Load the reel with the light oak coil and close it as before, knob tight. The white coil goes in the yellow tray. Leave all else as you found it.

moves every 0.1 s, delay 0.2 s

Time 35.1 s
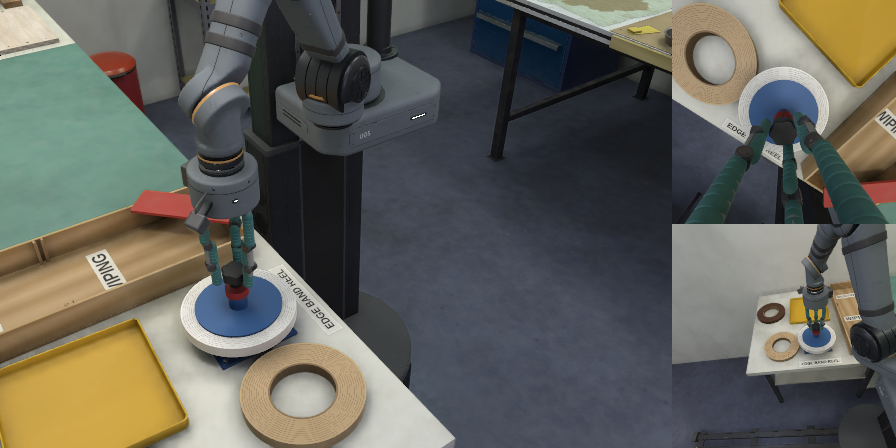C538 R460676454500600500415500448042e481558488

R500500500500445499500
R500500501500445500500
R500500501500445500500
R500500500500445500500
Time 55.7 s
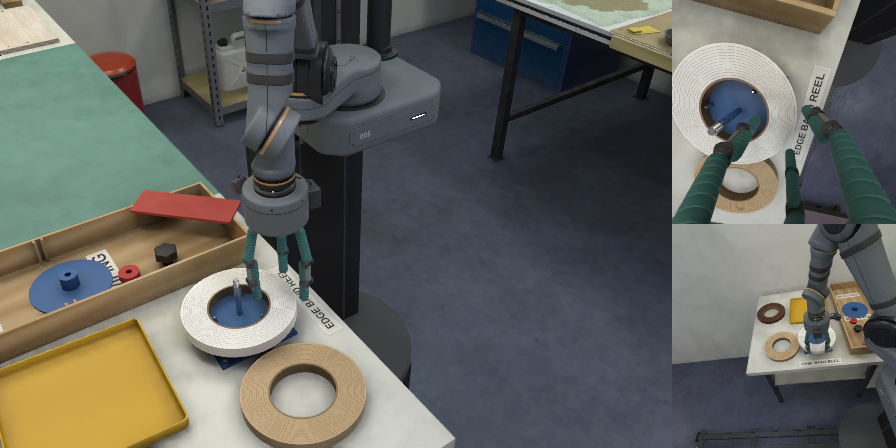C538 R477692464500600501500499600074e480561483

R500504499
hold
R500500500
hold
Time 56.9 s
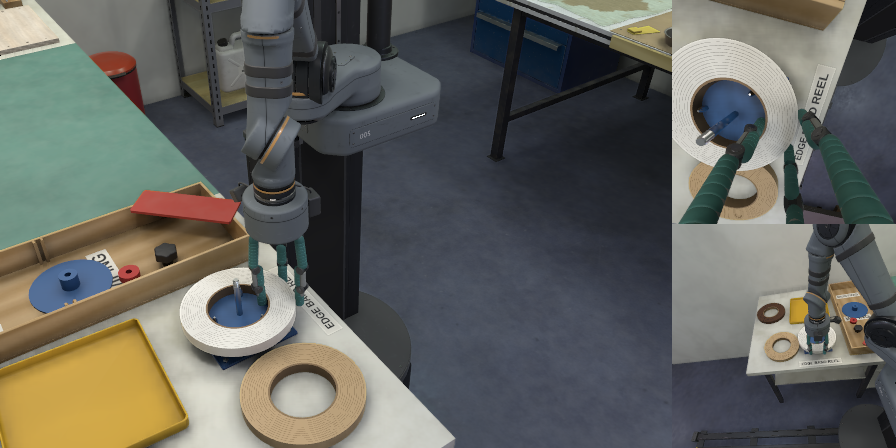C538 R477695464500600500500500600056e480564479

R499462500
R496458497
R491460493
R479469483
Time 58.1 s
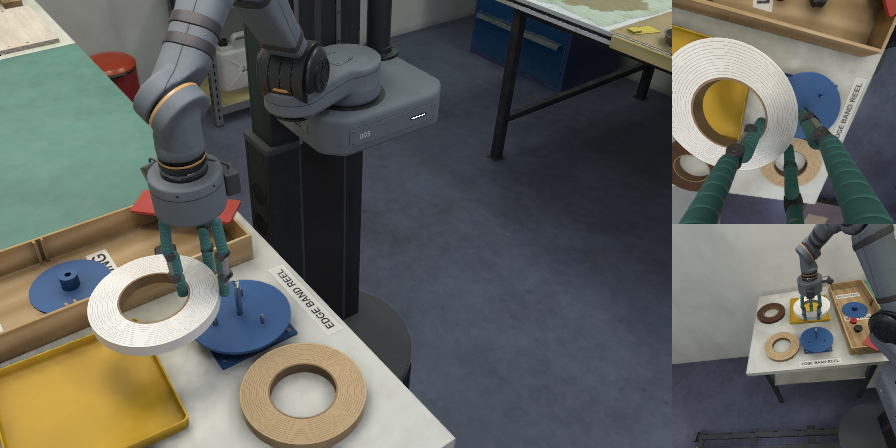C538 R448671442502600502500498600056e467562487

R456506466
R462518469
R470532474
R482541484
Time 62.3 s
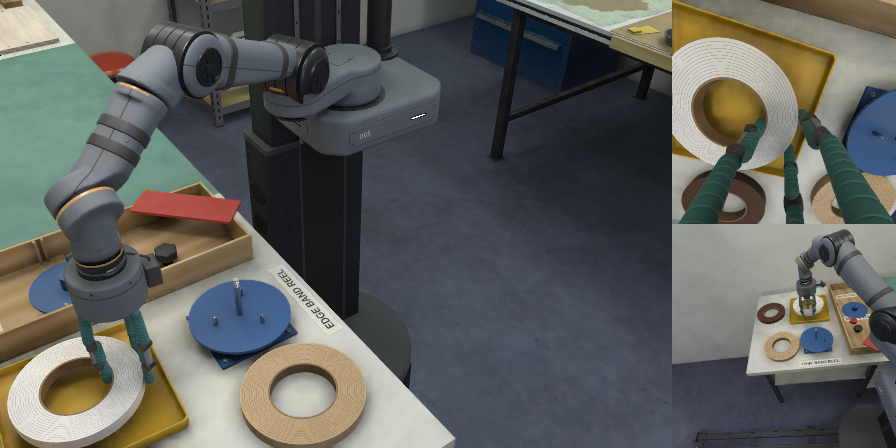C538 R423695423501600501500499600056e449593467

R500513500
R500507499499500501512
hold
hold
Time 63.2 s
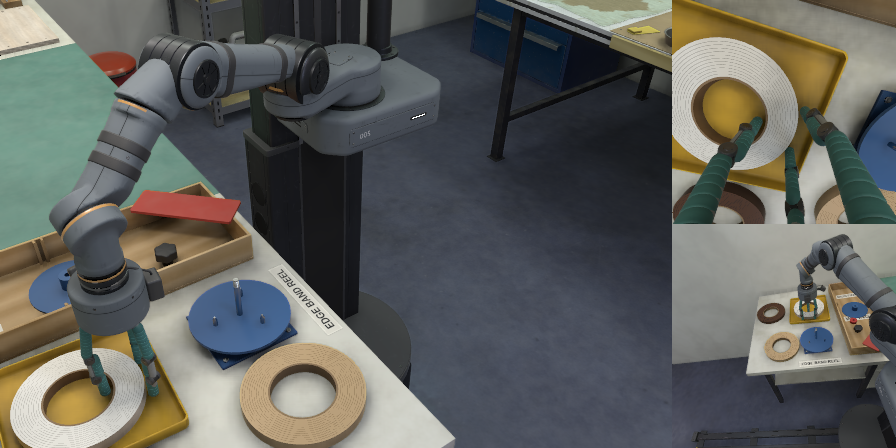C538 R422702423500600500500500600068e448596466

R501485500
R506472498
R514465496500500500506
R529470490
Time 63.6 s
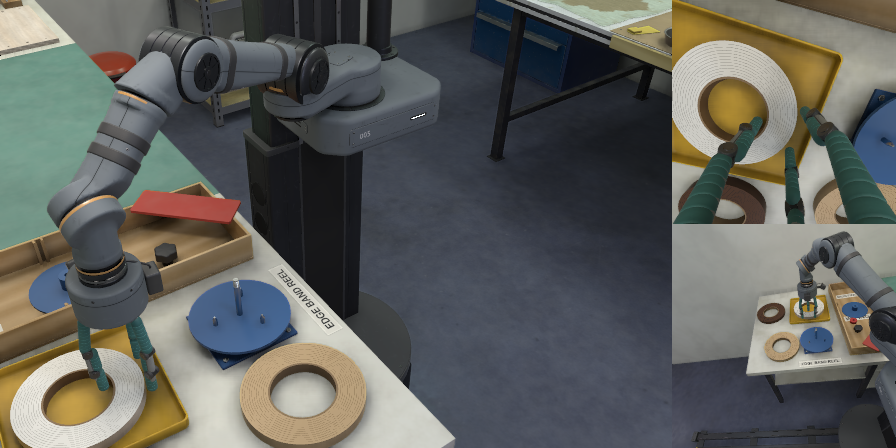C538 R423697423500600500500500600068e448594467

R543481484
R552492480
R553497480
R552500481
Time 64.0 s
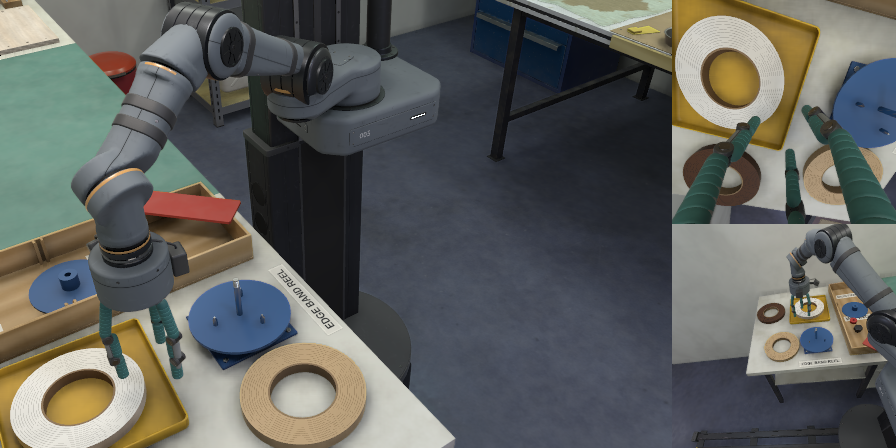C538 R434687419500600499500501600074e457586466

R552500481
R552500480
R553500480
R552501481
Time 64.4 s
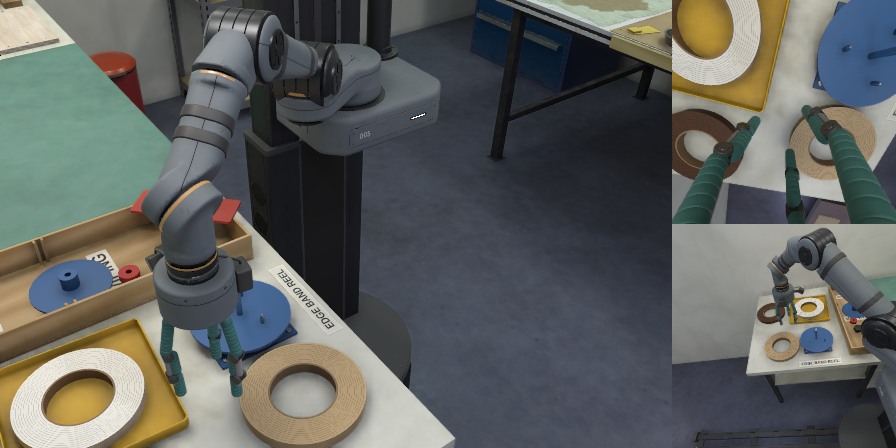C538 R459686409500600500500500600074e471585461

R550504482
R545512483
R537520486
R522521491
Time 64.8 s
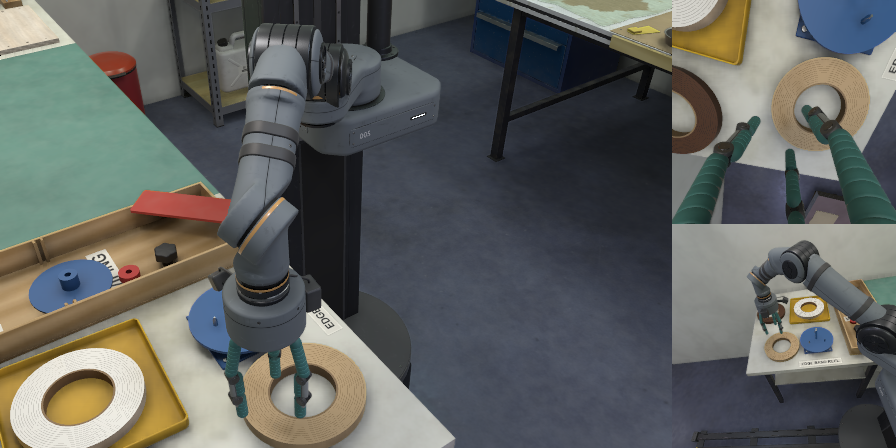C538 R481687401499600500500500600074e485588455

R509516496
R501508499500500499500
hold
R499500500
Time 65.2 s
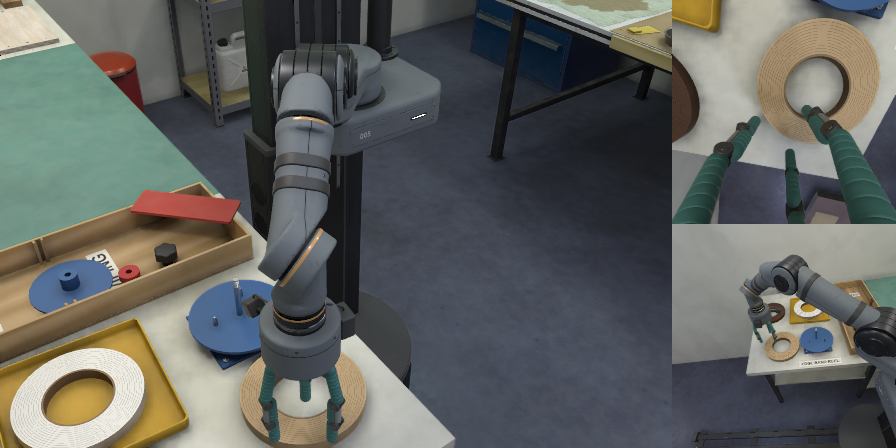C538 R489694398499600500500500600074e492595451

hold
R499500500
R498503499
R496507498
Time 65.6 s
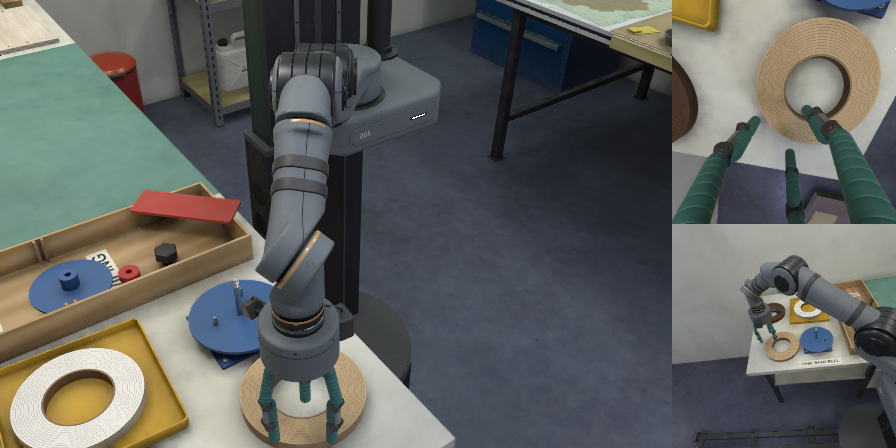C538 R489695398500600500500500600074e492595451

R497512498
R498516499
R499513500
R500508500499500500468
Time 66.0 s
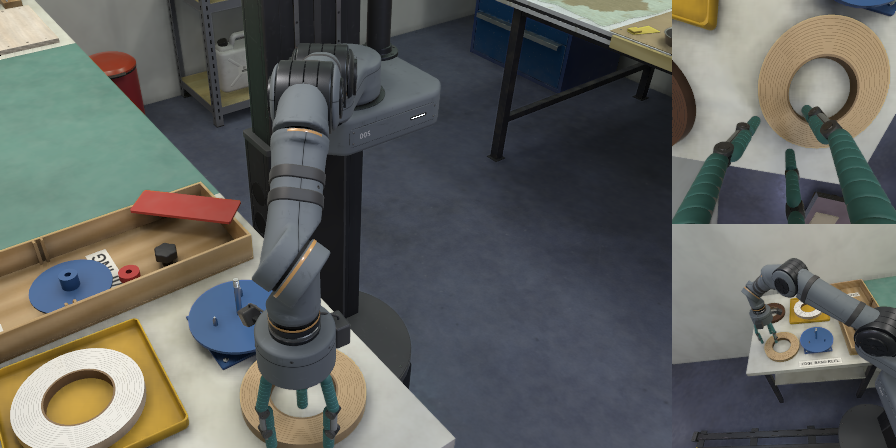C538 R488698397500600500500500600074e491598450

R500504500
R500503501500500500500
hold
hold
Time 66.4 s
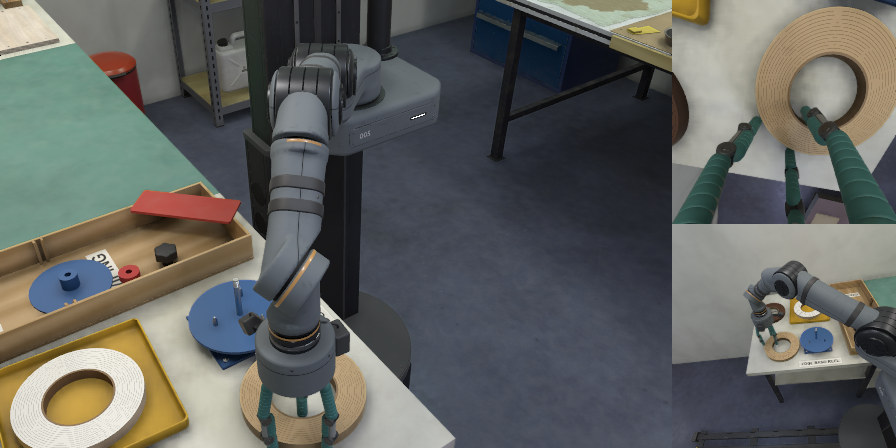C538 R488702397500600500500500600067e491600449

hold
hold
hold
R502499498
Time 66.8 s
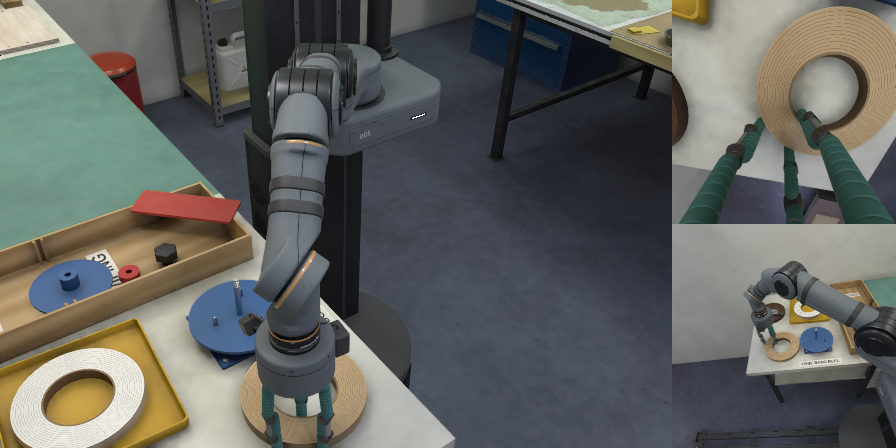C538 R487702397500600500500500600056e491600449

R503497496
R502495497
R500492499
R500488501
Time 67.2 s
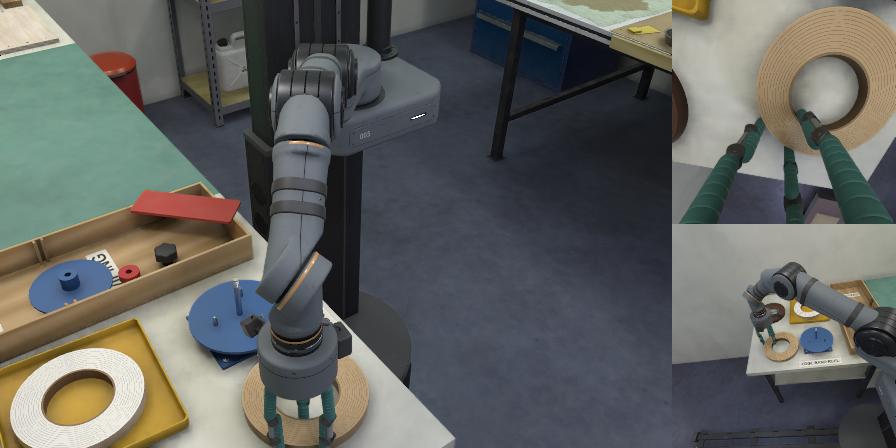C538 R488702396500600499500501600055e492600449

R500484501
R500472501
R500460502
R500451502
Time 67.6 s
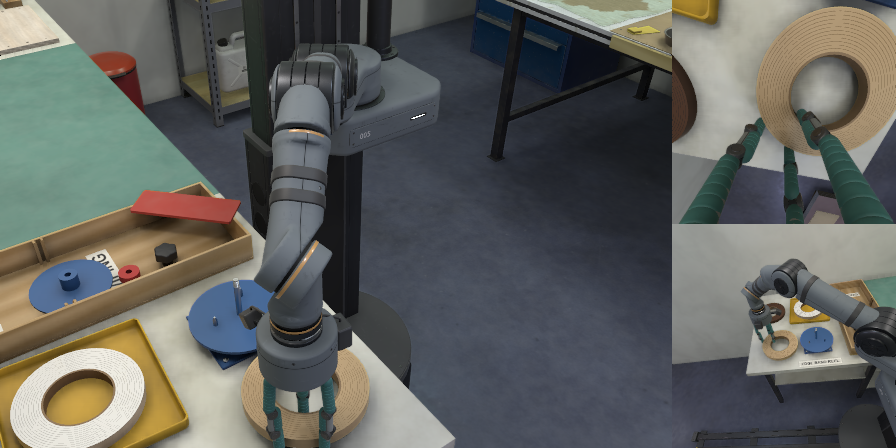C538 R488698396500600499500501600055e492598450

R498450504
R490456514
R481467527e484469523
R474480537
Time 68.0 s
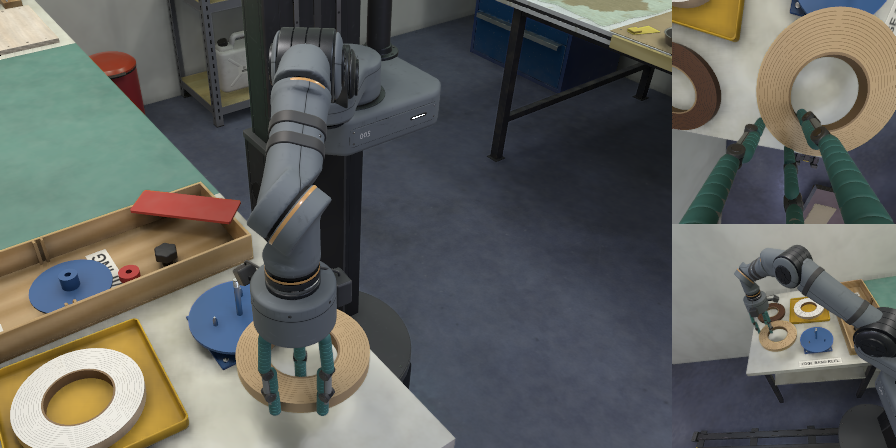C538 R487677397500600499500501600055e492588454

R469491543
R469498544
R470500543
R470502542
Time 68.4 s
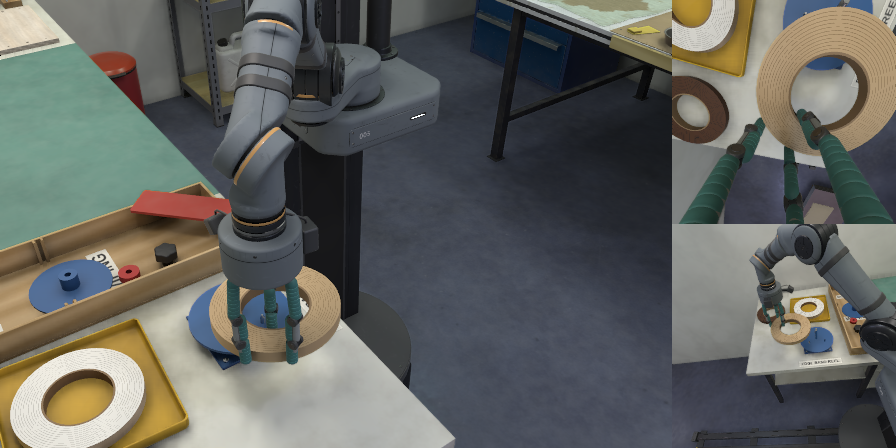C538 R476670412500600497500503600055e484574466

R471506541
R476514533
R483523524
R491531513
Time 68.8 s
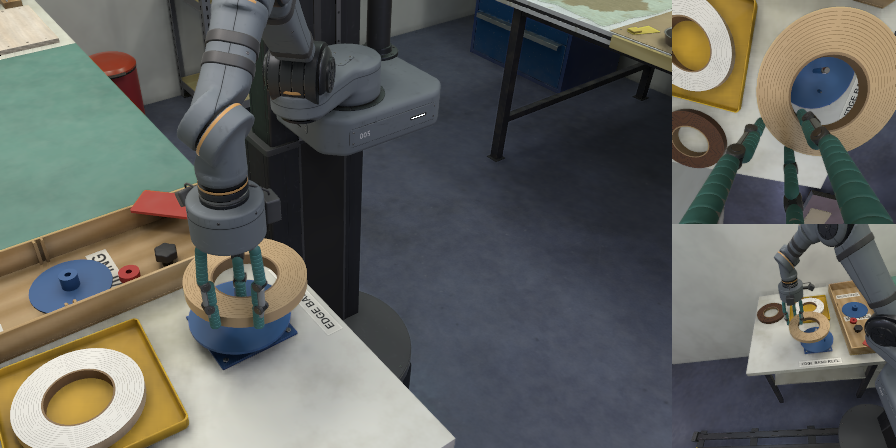C538 R463672430500600498500502600055e475566478

R497533505
R500526502
R500516501
R501507501
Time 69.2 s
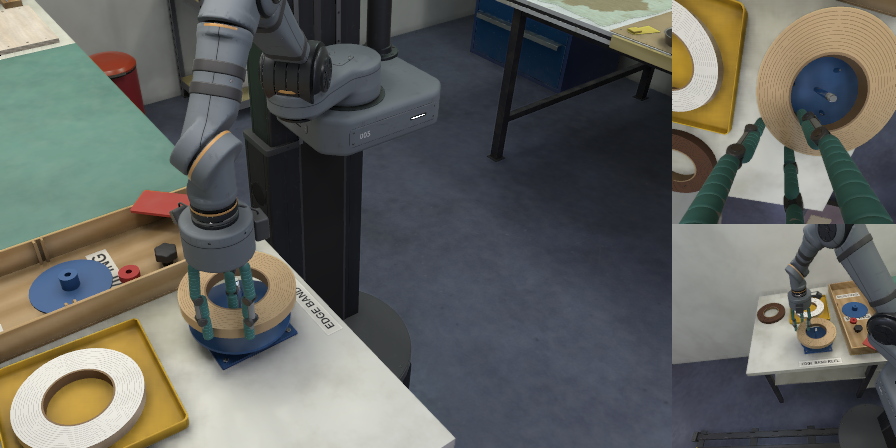C538 R460686434500600499500501600055e471569476

hold
hold
R500498501502500500500
hold
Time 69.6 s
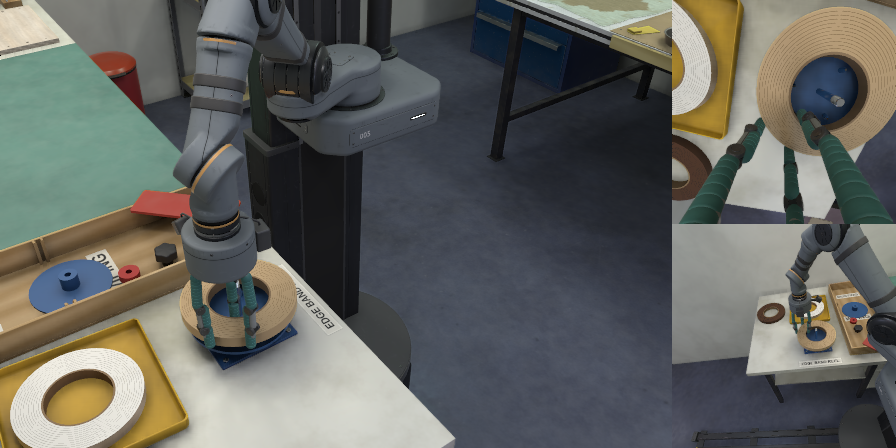C538 R460689435500600499500501600055e470571474

hold
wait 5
R499500501
R499501501
R499504501
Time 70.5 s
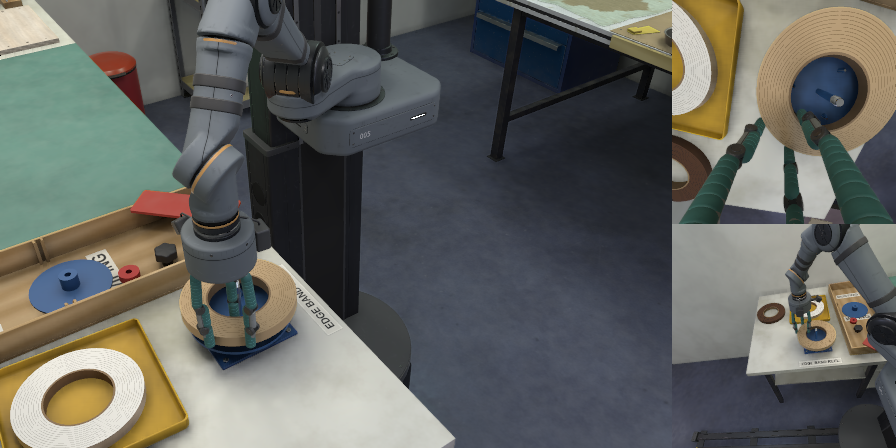C538 R460689435500600500500500600055e470571473

R500506501
R500508500
R500509500
R500509501
